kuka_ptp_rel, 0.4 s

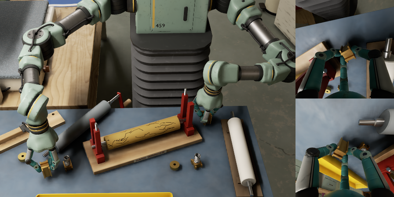R joints 86 48 -88 59 -118 93 53, 629 -426 58, 16 7 -99, -35 94 1, 18, tips 0 -31 147, 7 5 145, -9 5 145. L joints 73 32 -76 113 -134 122 148, 404 105 43, -16 -6 -98, -34 94 0, 20, tips 0 27 147, 10 -10 144, -9 -10 144. Torso joints 400. Base. Camera 1487 -144 1148, -73 3 -68, 3 100 1

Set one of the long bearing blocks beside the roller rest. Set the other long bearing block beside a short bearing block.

R: PTP_REL {A1 -1.49, A2 -0.30, A3 0.34, A4 -0.66, A5 0.23, A6 -1.51, A7 0.21}
R: GRIP(2.2)
L: PTP_REL {A1 -0.16, A2 -0.09, A3 -0.12, A4 -0.26, A5 -0.11, A6 -0.21, A7 -0.08}
L: GRIP(5.7)
